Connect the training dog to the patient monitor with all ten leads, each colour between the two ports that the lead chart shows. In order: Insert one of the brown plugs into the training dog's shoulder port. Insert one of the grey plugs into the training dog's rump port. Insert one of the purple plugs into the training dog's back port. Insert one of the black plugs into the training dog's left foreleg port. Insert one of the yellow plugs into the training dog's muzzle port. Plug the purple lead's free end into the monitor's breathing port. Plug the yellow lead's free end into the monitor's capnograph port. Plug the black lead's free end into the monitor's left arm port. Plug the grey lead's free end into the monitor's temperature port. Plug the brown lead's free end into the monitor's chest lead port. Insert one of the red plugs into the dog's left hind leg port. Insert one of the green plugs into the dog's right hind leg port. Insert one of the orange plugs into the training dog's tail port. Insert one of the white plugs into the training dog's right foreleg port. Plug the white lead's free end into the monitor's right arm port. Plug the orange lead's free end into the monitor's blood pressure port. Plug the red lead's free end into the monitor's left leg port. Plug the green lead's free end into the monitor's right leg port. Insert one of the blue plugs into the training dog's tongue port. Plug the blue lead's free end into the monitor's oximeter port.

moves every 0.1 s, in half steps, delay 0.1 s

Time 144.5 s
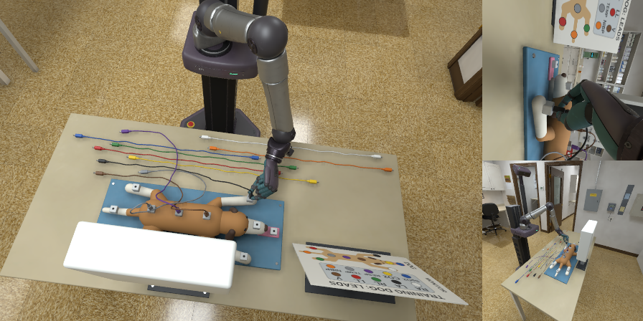C564 R529746338427559464540493408000t514539623i516560626m507545562r490543556l478542551e529632401

R499494502
hold
Rt502517493i503481493
Rt499500500i500500501
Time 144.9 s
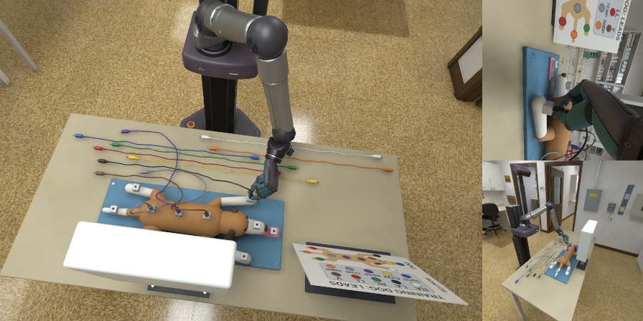C564 R529746338427559464540493408000t514538623i516560626m507545562r490543555l478542550e529632401

Rt500498500i500502500
Rt500496500i500504500
Rt500492500i499506499m500500502r500499502l500499501
Rt500492500i499506499m500499507r500496504l500499503
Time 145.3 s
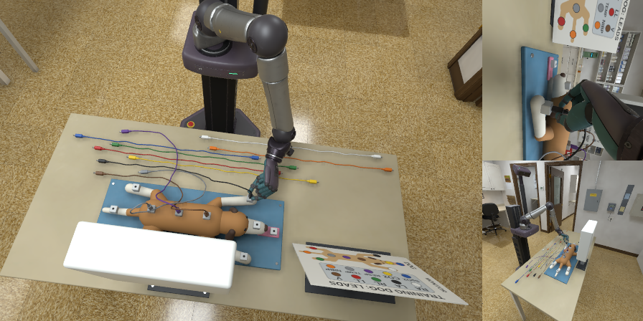C564 R529745338427559464539493408006t514534623i515564626m507545562r490543556l478542551e529631401

Rt501494501i500502500m500499505r500499505l501498506
Rm499499507r500499503l501499504
R506494506i500498500m499499505r500500506l501498504
R521488512m500500505l501499503
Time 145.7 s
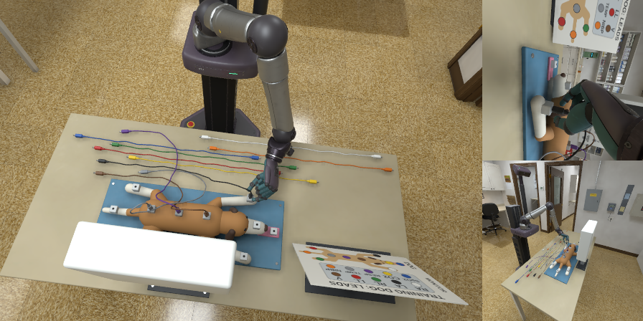C564 R529745338427559464539493408012t515527624i515567626m506543571r490541561l478540556e529631401

R536478518r500499505
R543472522m500500502r500500502l500500502
R552460526
R565446531500500496500
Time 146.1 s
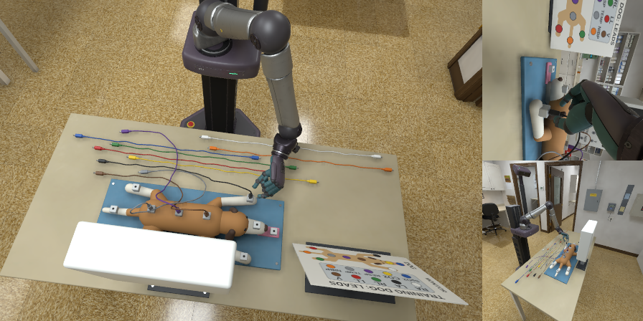C564 R536741341427559464540493408012t515527624i515566625m506543574r490540566l478539559e531629404

R568442533502502488500
R563456530505506475500
R550474525507510463500
R539490520508510456500
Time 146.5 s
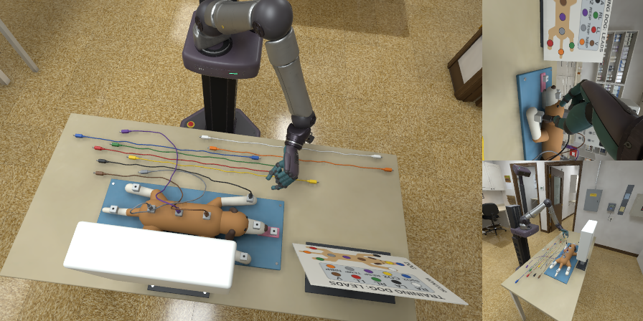C564 R548734346436570468535490407012t515527624i515566625m506543574r490540566l478539559e530622409

R531498517507510454500
R530502516508510452500
R526502515508510452500
R525502516510510453500
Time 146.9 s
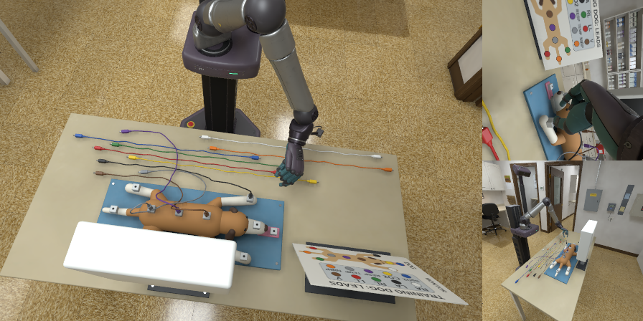C564 R554735349453584474528486405012t515527624i515566625m506543574r490540566l478539559e525619409

R525504516509510455500
R525504516508510452500
R525506516508512452500
R525506516508510452500e461498488
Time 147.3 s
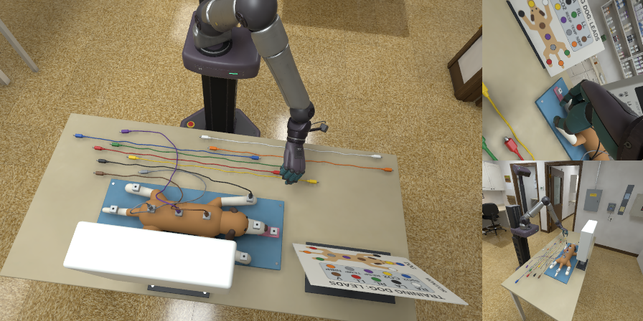C564 R559736351476595481518485403012t515527624i515566625m506543574r490540566l478539559e519616408

R525506516510510453500
R525506516510510453500
R525506516508510452500
R525508516507510454500
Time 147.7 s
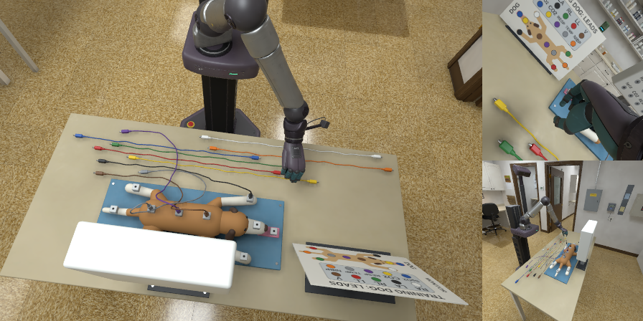C564 R564738354501599487508487401012t515527624i515566625m506543574r490540566l478539559e513617405

R524510518507510454500
R525510516507510454500
R524510518508510452500
R525510516508510452500
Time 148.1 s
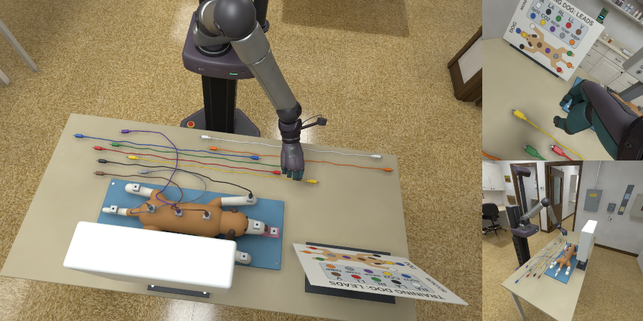C564 R571740357529595490498490400012t515527624i515566625m506543574r490540566l478539559e506620401

R525510516508510452500
R527512517508510452500
R528524516509510455500
R531550515509508459500
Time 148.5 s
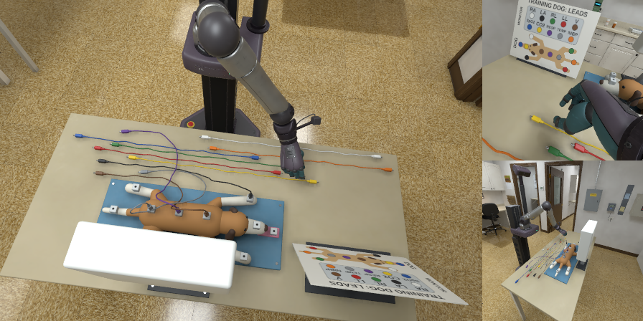C564 R575742359550586492492496400012t515527624i515566625m506543574r490540566l478539559e497629393

R531570510506506469500
R527580506
R519566503500502491500
R510540503
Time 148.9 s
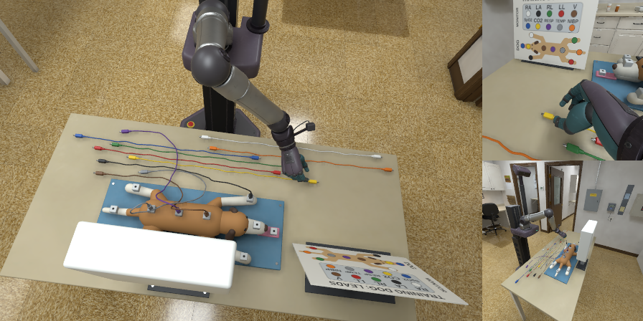C564 R581753360561579493489500401012t515527624i515566625m506543574r490540566l478539559e495646385

R501518503
hold
hold
hold
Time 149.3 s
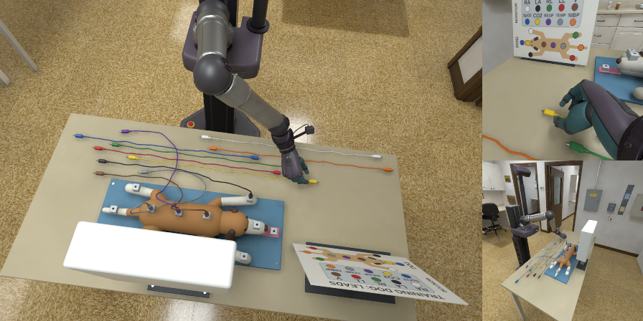C564 R581756360561579493489500401012t515527624i515566625m506543574r490540566l478539559e495649384

R510512499
R518526496
R524532497
R522530498
R521526500
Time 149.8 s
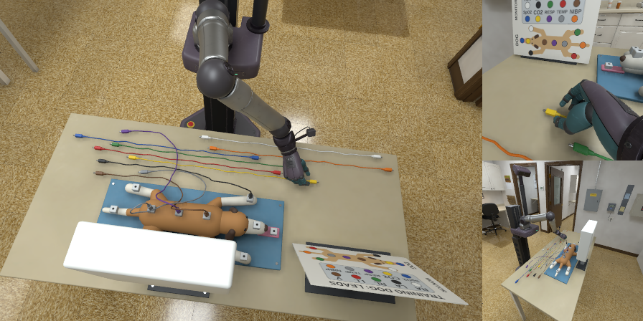C564 R584760359561579493489500401012t515527624i515566625m506543574r490540566l478539559e499653383

R519524499
hold
R506508501
hold
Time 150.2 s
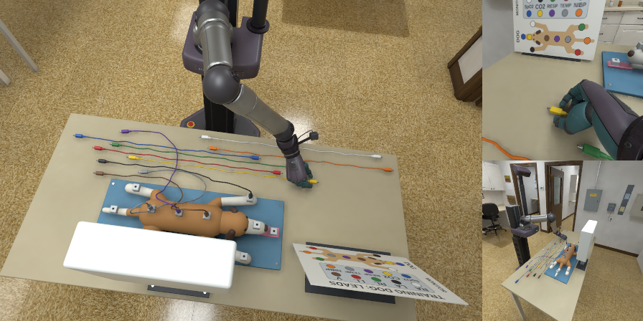C564 R587763359561579493489500401012t516528624i515566625m506543574r490540566l478539559e501656382

hold
Rt499505500i500495500
hold
Rt499505500i500495500
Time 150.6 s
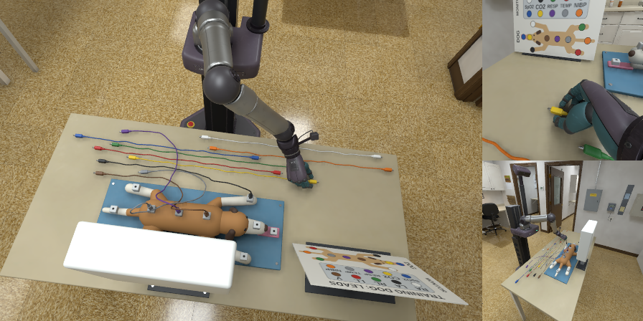C564 R587763359561579493489500401008t516530625i515563626m506543574r490540566l478539559e501657382

Rt499505500i501494500
Rt499505500i501494500
Rt499505500i501494500
Rt499503499i500496499
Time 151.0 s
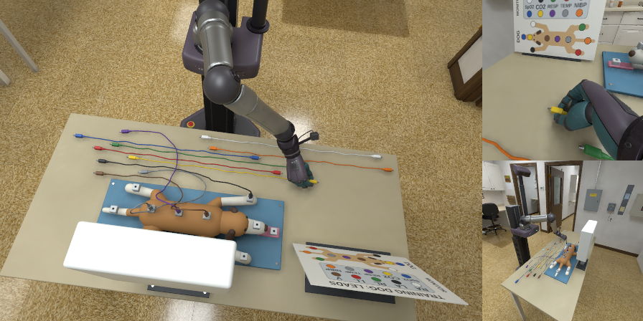C564 R587763359561579493489500401002t517534625i516559626m506543574r490540566l478539559e501657382

Rt499510496i501490496m500500499r500500498l501501499
Rt500516494i502484493m500500497r500500497l501501497
Rt500518493i503483493
Rm500500497r500500497l501500498
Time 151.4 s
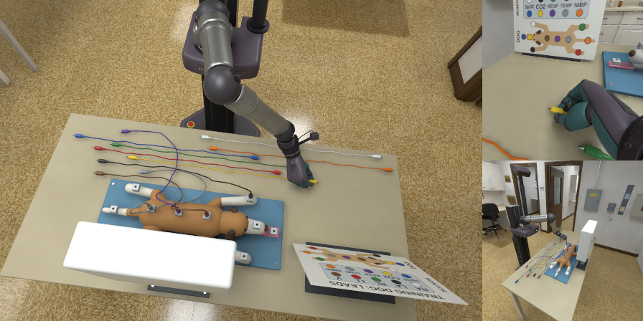C564 R587763359561579493489500401001t517535624i516557625m506543572r490540563l479540557e501657382

Rt500517494m500500497r500500497l500500498
Rm500500497l500500498
Rm500500497r500500497l500500498
R498500503m500500497l500501498
R498490503m500500497r500501497l500501498e496498500
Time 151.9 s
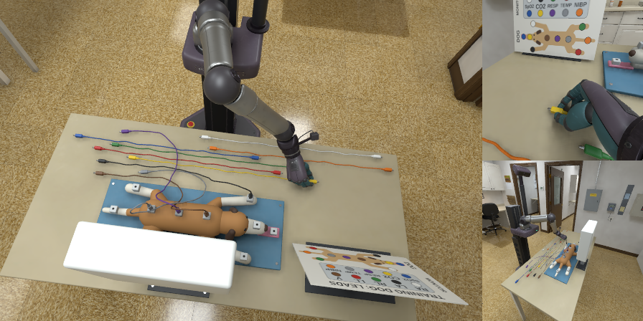C564 R587764359561579493489500401000t517535624i517557625m506544567r490540559l479540554e501657382

R498478503
R497456501t500514496i501486495m500500497r500501498l500501498
R496438503499500502500t501509498i501491497m500501498
R490414506501502510500t501507498i501493498m500501498r499501499
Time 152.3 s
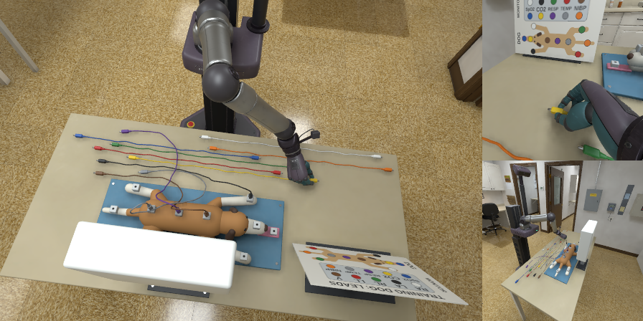C564 R587758359561579493489500401001t516535624i516558626m506544564r490541557l478541551e500652383

R482400513502502522500
R471400518502502533500t501509497i501491497r500502499
R462412523503500540500t501510497i501489496e537364578
R458428518504500546500t501512496i502487495e539384579
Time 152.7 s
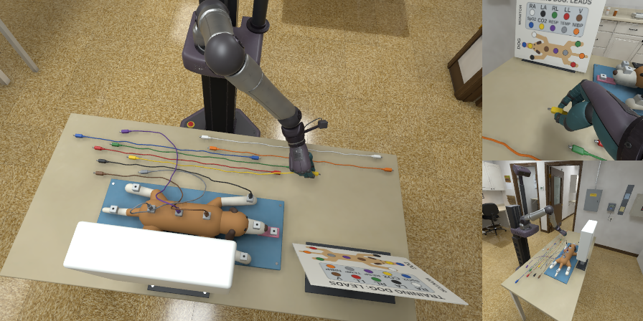C564 R583743361548587493488499401002t516535624i516558626m506545563r490543556l478541551e504631393

R455440507505502549500t501514496i502486495
R454452488505502549500t502516495i503485494
R452464471505502549500t502517494i503483494
R451472461505502549500
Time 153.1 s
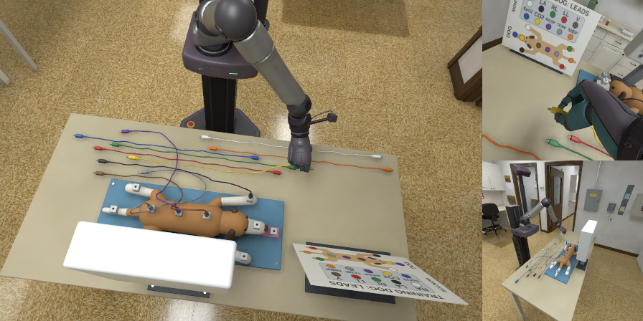C564 R573735359519598495487498401001t516535624i516557626m506545563r490543556l478541551e510617403

R449476456505502549500
R449480456505500549500t501511496i502488495
R450480454505500549500t501507498i501492497
R448482453504500550500
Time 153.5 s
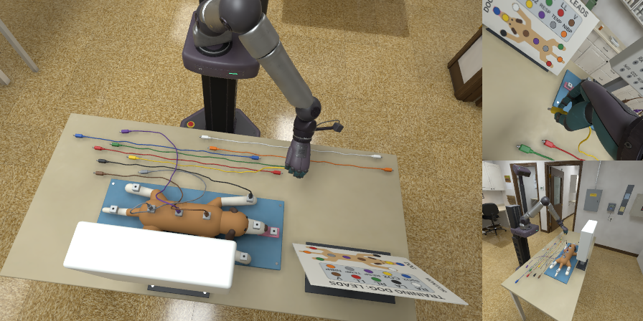C564 R564732351492600498487497401002t516534624i516558625m506545563r490543556l478541551e512617405

R448482453504502550500
R448482453504502550500
R450482454503502548500t500509497
R448484453503502548500
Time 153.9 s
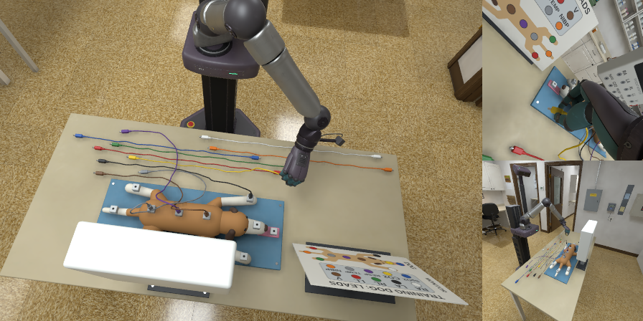C564 R556729344468595500487496401002t517534624i516558625m506545563r490543556l478541551e515621402

R448484449503502548500
R448482441503502548500
R446480429502502549500t501511497i502490497
R444478412502500549500t501512496i502488496
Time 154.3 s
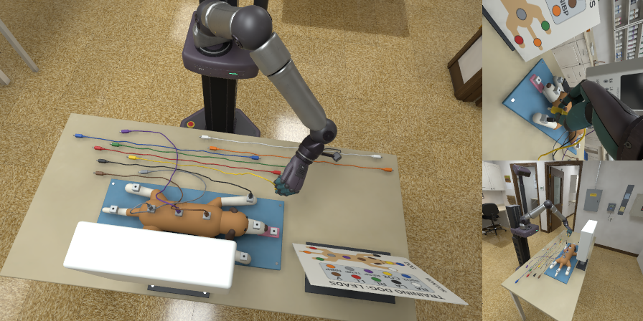C564 R546726334443582503487494401002t516534624i516558626m506545563r490543556l478541551e520627399

R441480396503500548500t501514496i502486495
R441494392504502546500t501515495i502484494
R446514399503502540500t502517494i503483493
R462540429501500530500
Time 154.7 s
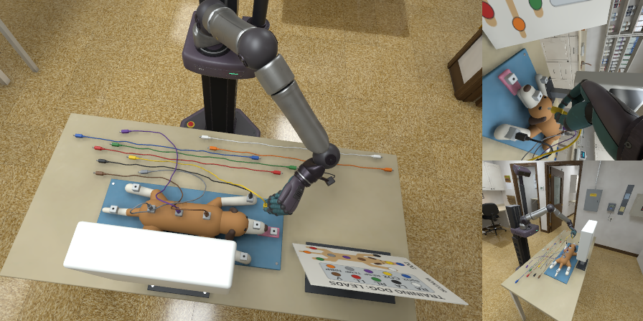C564 R536724316424565506487494401001t516535624i516558626m506545563r490543556l478541551e525641394

R477556460
R490546485
R495526497t501514495i503486495
Rt500509497i501491497
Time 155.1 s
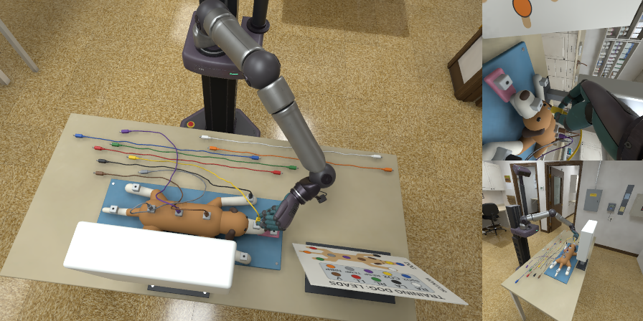C564 R534731311419559506488493401001t517535624i517557626m506545563r490543556l478541551e527651391

Rt500507498i501493498
hold
hold
hold
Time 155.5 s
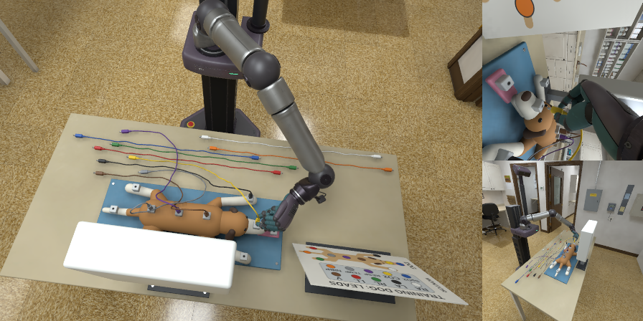C564 R534732311419559505489493401002t517534624i516558626m506545563r490543556l478541551e527651391

R501508503
R502516501
R502520501
R502516501
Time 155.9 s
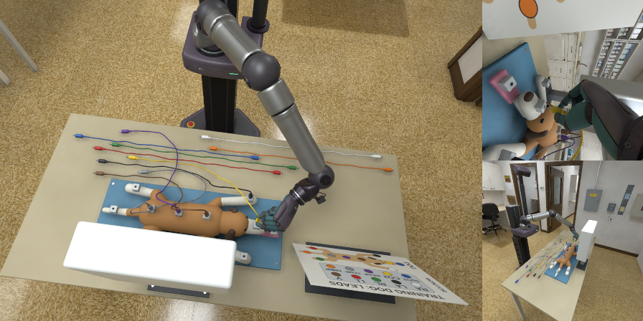C564 R534734311419559505489493401002t517534624i516558626m506545563r490543556l478541551e528653391

R499514502
R499512502
R499510502
Rt501509497i501490496
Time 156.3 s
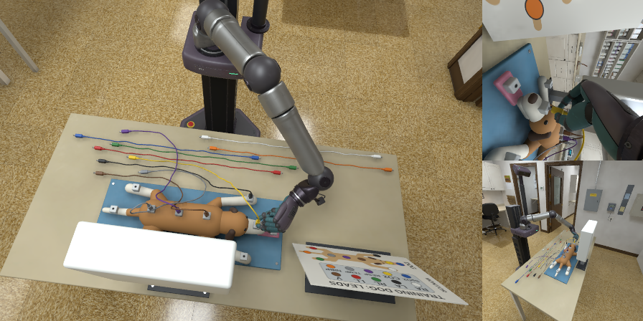C564 R534736311419559505489493401002t515535624i516558626m506545563r490543556l478541551e528655391

R498504503t503511497i502488496
Rt503513496i502487495
Rt504515496i503485495
Rt504516495i503484494
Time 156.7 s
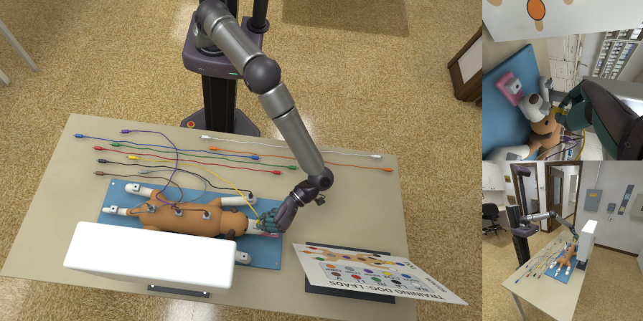C564 R534736311419559505489493401001t515535624i516558625m506545563r490543556l478541551e528655391

Rt505525490i505474488
Rt506533484i507466481
R497504505t506534483
R497508510i507466481
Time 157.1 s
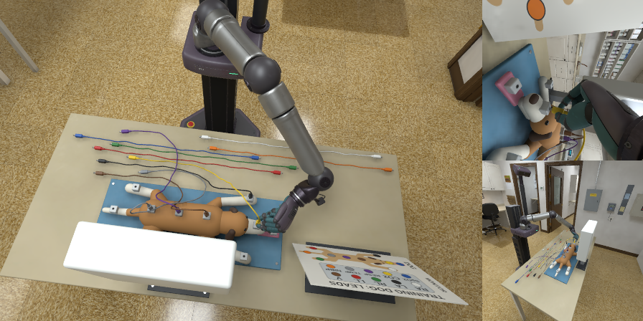C564 R534736311419559505489493401000t515536624i516557625m506545563r490543556l478541551e528655391

R498512512
R496516516
R496518516
R496520516
